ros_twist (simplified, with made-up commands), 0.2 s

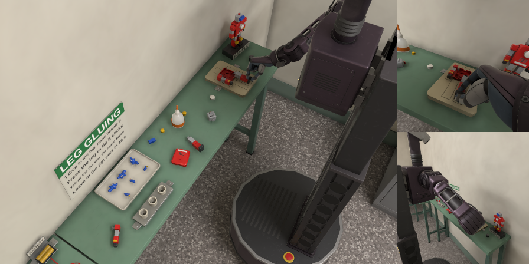R 343 -202 43, 19 46 -87, 98 -12 15, 1, tips 12 28 104, 14 47 105, 6 37 56, -8 34 50, -18 33 45. Base. Camera 7 884 1228, 27 -51 -81, -88 -47 0

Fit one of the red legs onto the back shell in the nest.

twist: {linear: {x: -0.002, y: 0.000, z: 0.029}, angular: {x: 0.01, y: 0.03, z: 0.00}}
gripper: {position: 0.000}
thumb: {thumb_x: 0.002, thumb_y: 0.007, thumb_z: -0.003}
index: {index_x: 0.001, index_y: -0.007, index_z: -0.005}
middle: {middle_x: 0.000, middle_y: 0.000, middle_z: -0.005}
ring: {ring_x: 0.000, ring_y: 0.000, ring_z: -0.006}
little: {little_x: -0.001, little_y: 0.005, little_z: -0.007}
cmd_vel: {linear: {x: 0.000, y: 0.000}, angular: {z: 0.00}}
